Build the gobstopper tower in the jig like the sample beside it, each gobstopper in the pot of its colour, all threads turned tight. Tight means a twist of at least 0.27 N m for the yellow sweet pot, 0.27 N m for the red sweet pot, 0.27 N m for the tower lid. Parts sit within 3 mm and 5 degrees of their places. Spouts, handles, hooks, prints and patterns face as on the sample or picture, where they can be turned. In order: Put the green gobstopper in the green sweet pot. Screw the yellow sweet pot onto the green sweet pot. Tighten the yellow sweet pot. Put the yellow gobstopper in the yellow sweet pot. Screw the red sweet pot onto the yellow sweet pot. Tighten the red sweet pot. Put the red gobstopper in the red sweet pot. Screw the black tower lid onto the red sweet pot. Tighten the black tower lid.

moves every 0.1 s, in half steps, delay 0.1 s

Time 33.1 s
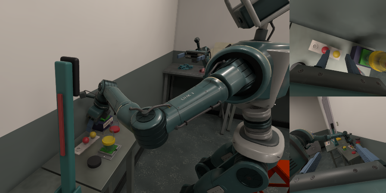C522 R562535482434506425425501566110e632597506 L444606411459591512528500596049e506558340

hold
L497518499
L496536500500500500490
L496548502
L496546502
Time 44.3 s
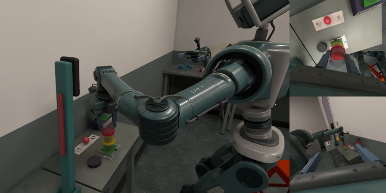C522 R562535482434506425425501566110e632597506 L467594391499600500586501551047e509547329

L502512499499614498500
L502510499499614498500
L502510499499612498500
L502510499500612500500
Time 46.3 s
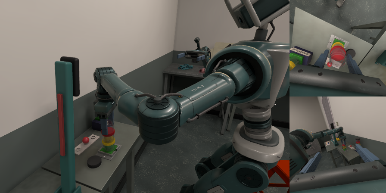C522 R562535482434506425425501566110e632597506 L467595391500600500492500400057e509546328

L500500500500400500500
L500500500500402500500
L500500500500400500500
L500500500500402500500
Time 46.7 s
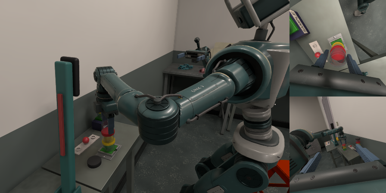C522 R562535482434506425425501566110e632597506 L467594391499600500561501421057e509546328

L500500500500406500500e498496501
L500500500499422498500
L500498500500444500487
L500500500500470500500
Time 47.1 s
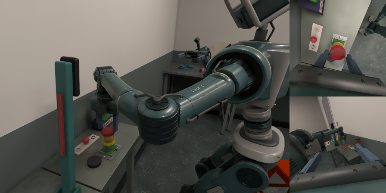C522 R562535482434506425425501566110e632597506 L467594391500600500597500476057e509546329

hold
hold
hold
hold
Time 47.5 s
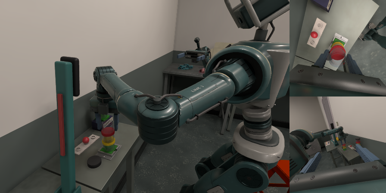C522 R562535482434506425425501566110e632597506 L467594391500600500599500489057e509546329

hold
hold
L500502500500504500500
L500506500500528500495
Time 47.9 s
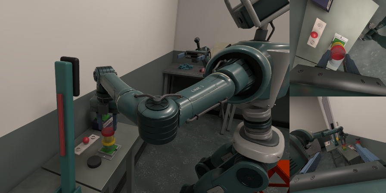C522 R562535482434506425425501566110e632597506 L467594391500600500599500489047e509546329

L500510500500556500500
L500512500500582500500
L500512500500598500500
L500512500500606500500
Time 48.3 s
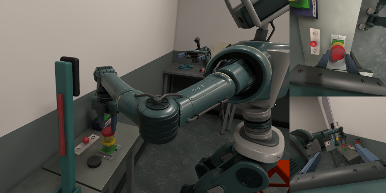C522 R562535482434506425425501566110e632597506 L467594391500600500584500446047e509546329

L500512500500606500500
L500512500500606500500
L500512500500606500500
L500512500500596500500
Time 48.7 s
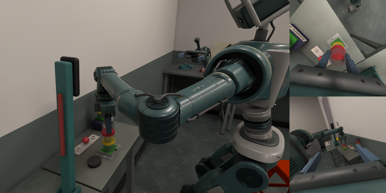C522 R562535482434506425425501566110e632597506 L467594391499600500523500403047e509545329

L500512500500582500500
L500512500500566500500
L497512499501550497500
L496512500501538497500
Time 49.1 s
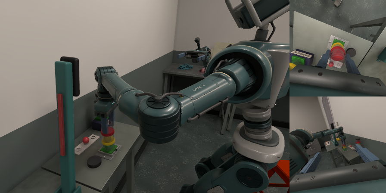C522 R562535482434506425425501566110e632597506 L468594391499600500473500404047e509545328

L498512501500528500500
L498512501
hold
hold
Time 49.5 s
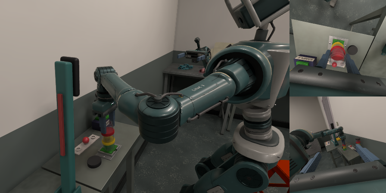C522 R562535482434506425425501566110e632597506 L467594391499600500461500408047e509545328

hold
hold
hold
L500508500
L500502500499506498514
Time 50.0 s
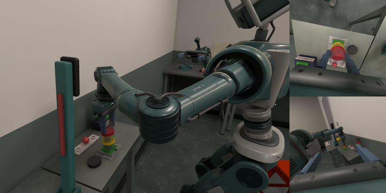C522 R562535482434506425425501566110e632597506 L467594391499600500461500408047e509545328

hold
hold
hold
L500498500500498500500
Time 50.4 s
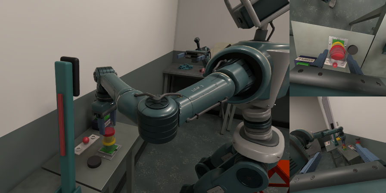C522 R562535482434506425425501566110e632597506 L467594391500600500459500409061e509545328

L500490500500484500500
L500480500499464503500
L500466500498436505500
L497456499498414508489
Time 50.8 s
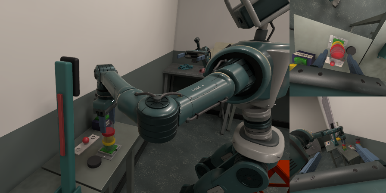C522 R562535482434506425425501566110e632597506 L467591391499600499477499403061e509545328

L487450500498400513500
L477450503499392519500
L467458506501390522500
L459468508503390528500
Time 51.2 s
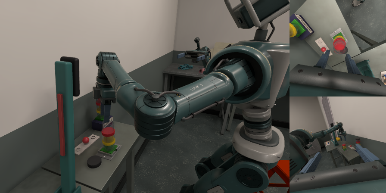C522 R562535482434506425425501566110e632597506 L464581391489599494550500413050e507544331

L448480509505392531500
L445492511507392535500
L446506513512394539500
L448516516514396543500
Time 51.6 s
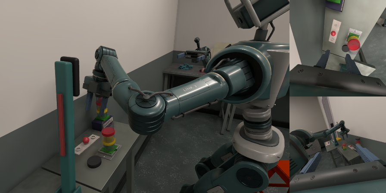C522 R562535482434506425425501566110e632597506 L453577393475595484595521476050e503547339

L452528516519398544500e489518535
L458540515523400547500e493514529
L466550513526402549500e494512523
L473556514531404549500e495516525
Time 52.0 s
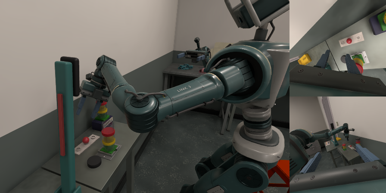C522 R562535482434507425425501566110e632596506 L443584396461587472572548549050e501551347

L481558515534406552500e497518524
L487560514537408553500e497516524
L492554511541410553500e496510522
L498546510546414553500e497508520
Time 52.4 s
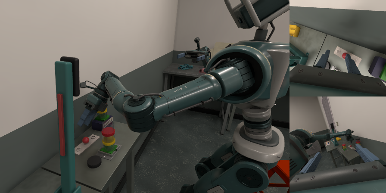C522 R562535482434506425425501566110e632597506 L439597399451579462502545589050e500555352

L503536505544422549500e498502510
L507528501540434542500e500504504
L505516497529452530500e501504502
L505512497518472517500e500500500
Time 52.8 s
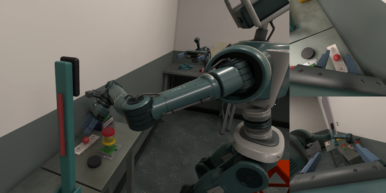C522 R562535482434506425425501566110e632597506 L440604400447573458445508583050e499556355

L502504499509488509500e499496498
hold
hold
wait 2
L496520497
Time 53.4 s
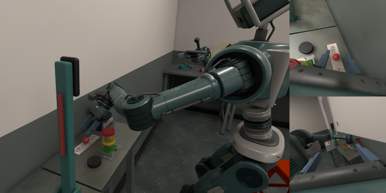C522 R562535482434506425425501566110e632597506 L440605400446573457438500578050e499556355

L493538495500500500490
L493548495
L495546496
L499534498
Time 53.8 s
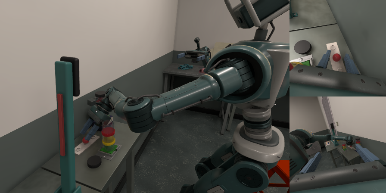C522 R562535482434506425425501566110e632597506 L439611399446573457438500578040e500558355

L498518501500500500485
hold
hold
hold
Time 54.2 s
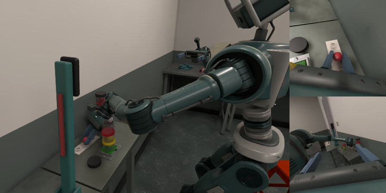C522 R562535482434506425425501566110e632597506 L439616399446573457438500578028e500560356

L499500498500500500495
L497490499502500499500
L493478499504502498500
L485462501504506495500
L480448506506510494500
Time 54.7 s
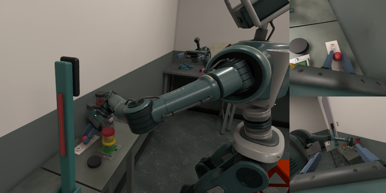C522 R562535482434506425425501566110e632597506 L438614399446574458438499579028e500559355

L485434510506516494500
L496426509503524494500
L514420504503530494500
L532420497503534496500
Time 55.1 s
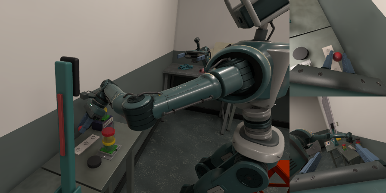C522 R562535482434506425425501566110e632597506 L435601400445577468448499585028e499553351

L550424487502536499500
L563432482500538500500
L571444476499538503500
L574460472500536504500
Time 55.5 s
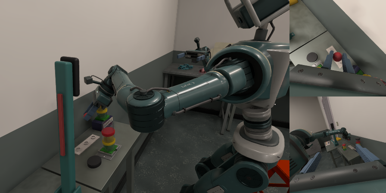C522 R562535482434506425425501566110e632597506 L445584398440578484473498596028e504544336

L569476472498532505500
L564492475498528505500
L551510480498524505500
L539522484498518505500
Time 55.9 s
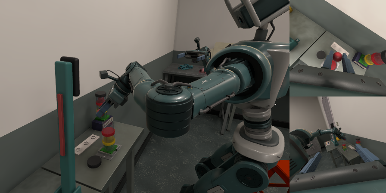C522 R562535482434506425425501566110e632597506 L460578393434575499497499600028e515536320

L520526491499512503500
L505524497
L500516500
L500506500
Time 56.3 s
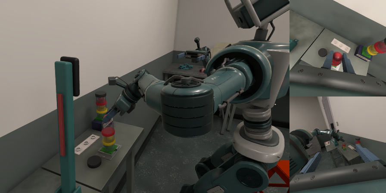C522 R562535482434506425425501566110e632597506 L465583391432573505507500600028e520532315

hold
hold
hold
L500500500498500501510
L500500500498500501509
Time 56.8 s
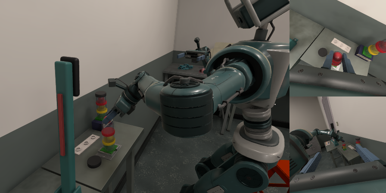C522 R562535482434506425425501566110e632597506 L465584391432574505507500600028e519532315

hold
hold
L497496499505496497538
L490490498513486491500
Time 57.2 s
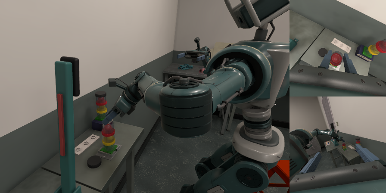C522 R562535482434506425425501566110e632597506 L465584391432574505507500600037e519532316

L480492492523472479500
L474506485531456468500
L468522474537440458500
L470542464536428449500
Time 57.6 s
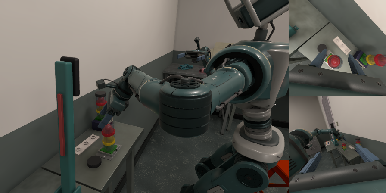C522 R562535482434506425425501566110e632597506 L460584388445584504480482596073e519532316

L474560455532420445500
L485574447523420445500
L495578448513428452500
L501572459504440461500
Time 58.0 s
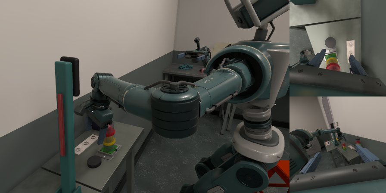C522 R562535482434506425425501566110e632597506 L456597378481598502424484563075e515535319

L503556471498458471500
L503538485498474483500
L503522494498488492500
L502508499499496498500
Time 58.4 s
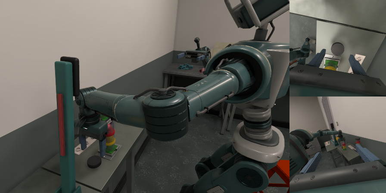C522 R562535482434507425425501566110e632597506 L457608373500600500408500539075e512540323

hold
hold
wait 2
L498512501e498496501
L498526501500500500488
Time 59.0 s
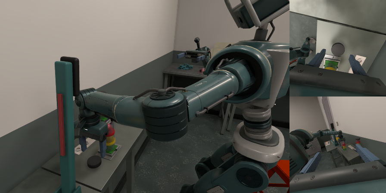C522 R562535482434506425425501566110e632597506 L457609373500600500407500538075e512540324

L498536501
L500542500
L500536500
L500528500
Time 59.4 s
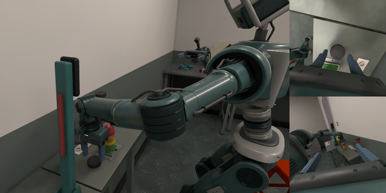C522 R562535482434506425425501566110e632597506 L456616373500600500407500538063e511541325

L500516500
L500508500500500500486
hold
hold
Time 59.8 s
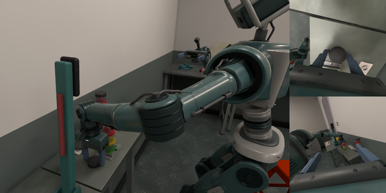C522 R562535482434506425425501566110e632597506 L456620373500600500407500538060e511543326

hold
L499498498
L498484496500498500496
L499464494500494500500
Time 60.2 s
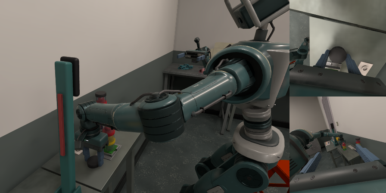C522 R562535482434506425425501566110e632597506 L456620373500600500407500538052e511543326

L498436492500488500500
L498414492500482500500
L501396497500474500500
L506390506499468498500
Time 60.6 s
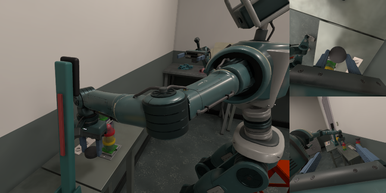C522 R562535482434506425425501566110e632597506 L456604371500600500404500528051e512539323

L512396519499466498500
L519412531500466500500
L526436545500466500500
L533460557500468500500
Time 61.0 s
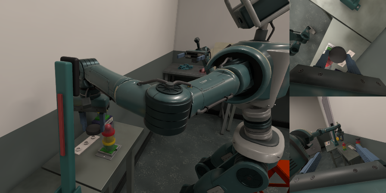C522 R562535482434506425425501566110e632597506 L459583376499600500400499502051e512536323

L535486563500472500500
L534508559500478500500
L524516541500486500500
L515514524502492499500
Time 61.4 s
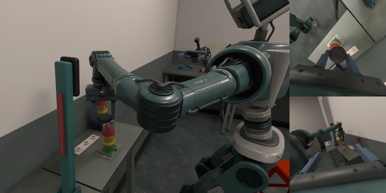C522 R562535482434506425425501566110e632597506 L466581389499600500401499483051e509538327

L506508511
hold
hold
hold
hold
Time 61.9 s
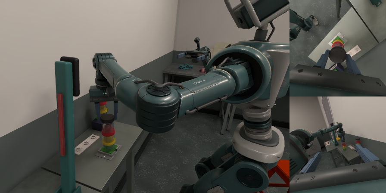C522 R562535482434506425425501566110e632597506 L467583391500600500402500481051e508539328

L500506500
L499514503
L499520503
L500520500498504501500
L500514500500524500500
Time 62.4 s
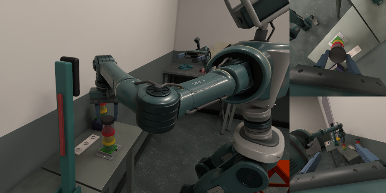C522 R562535482434506425425501566110e632597506 L467585391500600500402500481051e508539328

L500510500500548500500
L500510500500578500500e498492501
L500510500500600500500
L500510500500612500500
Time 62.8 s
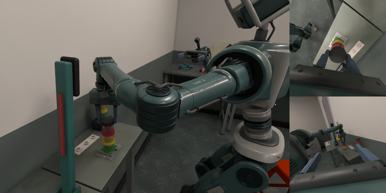C522 R562535482434506425425501566110e632597506 L467586391500600500401499514051e508539328

L500510500500614500500
L500510500500614500500
L500510500500614500500
L500510500500614500500
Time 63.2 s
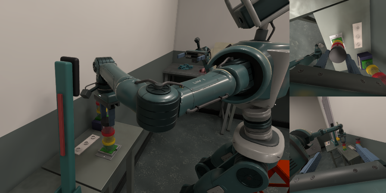C522 R562535482434506425425501566110e632597506 L467586391500600500443500582051e508538328

L500510500500612500500
L500510500500612500500
L500510500500614500500
L500510500500614500500
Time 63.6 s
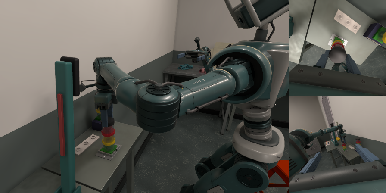C522 R562535482434506425425501566110e632597506 L467586391499600500522500598051e508539328

L500510500500614500500
L501510502499614498500
L501510502499612498500
L501510502501614497500
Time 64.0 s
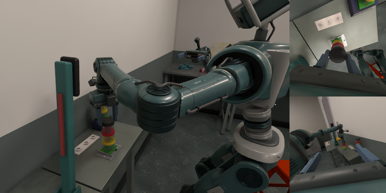C522 R562535482434506425425501566110e632597506 L467586391499600500587501549051e508539328

L500510500501614497500e498492501
L500510500499612498500e500496500
L501510502500614500500
L501510502500614500500
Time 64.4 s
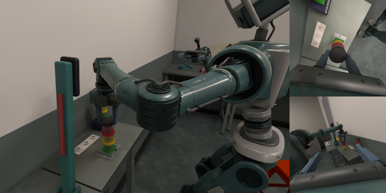C522 R562535482434506425425501566110e632597506 L467587391499600500595501469051e508538328

L501510502499614498500
L501510502499614498500
L501510502501614497500
L500510500501612497500
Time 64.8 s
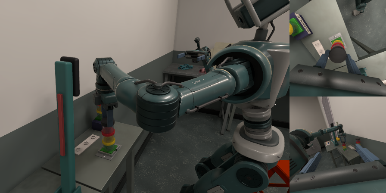C522 R562535482434506425425501566110e632597506 L467587391499600500542500409051e508538328

L501508502500608500500
L503508501500586500500
L503508501499558498510
L500508500499530498500
